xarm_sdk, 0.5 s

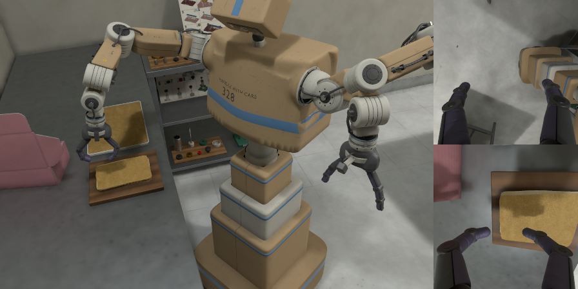R 510 -292 103, 14 -8 -99, -85 50 -16, 54, tips 0 -34 135, 0 36 139. L 213 459 215, 0 0 -100, 0 -100 0, 126, tips 0 75 146, 0 -74 147. Base. Camera 915 734 904, -54 -59 -60, -70 71 -6
right.set_servo_cartesian([510.4, -291.6, 103.2, -170.6, 0.3, -120.7])
right.set_gripper_position(362)
right.move_thumb(0.0, -33.8, 134.9)
right.move_index(0.0, 36.5, 138.9)
left.set_servo_cartesian([212.8, 458.8, 215.5, 179.9, 0.2, 0.0])
left.set_gripper_position(850)
left.move_thumb(0.0, 74.6, 146.0)
left.move_index(0.0, -74.1, 146.5)
base.move(0.0, 0.0, 0.0)

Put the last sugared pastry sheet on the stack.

right.set_servo_cartesian([445.0, -253.9, 167.4, -174.7, 0.0, -120.7])
right.set_gripper_position(465)
right.move_thumb(0.0, -42.8, 144.5)
right.move_index(0.0, 43.2, 145.8)
left.set_servo_cartesian([212.6, 459.0, 215.4, 179.9, 0.2, 0.0])
base.move(0.0, 0.1, 0.0)
